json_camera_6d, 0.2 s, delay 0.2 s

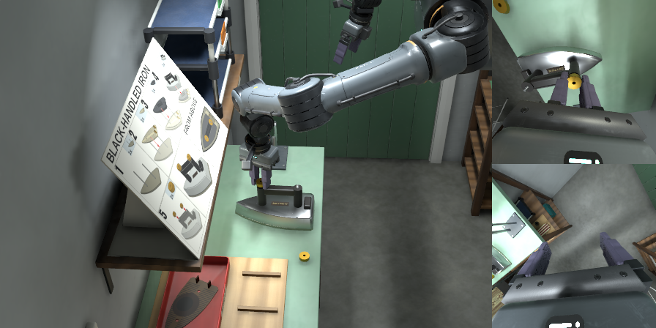R 316 -349 2121, -21 71 67, 55 -47 69, 94. L 41 47 1835, 6 75 66, -86 -30 42, 25. Base. Camera 2178, -6 -75 -66
{"right": {"position": [0.316, -0.349, 2.121], "rotation": [-0.806, -0.515, 0.294, 0.553, -0.474, 0.686], "gripper": 0.094}, "left": {"position": [0.041, 0.047, 1.835], "rotation": [-0.511, 0.593, -0.622, -0.857, -0.298, 0.420], "gripper": 0.025}, "base": [0.000, 0.000, 0.000]}

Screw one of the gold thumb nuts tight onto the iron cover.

{"right": {"position": [0.316, -0.349, 2.122], "rotation": [-0.806, -0.515, 0.294, 0.553, -0.474, 0.686], "gripper": 0.094}, "left": {"position": [0.042, 0.046, 1.835], "rotation": [-0.996, 0.088, -0.006, -0.063, -0.659, 0.750], "gripper": 0.000}, "base": [0.000, 0.000, 0.000]}
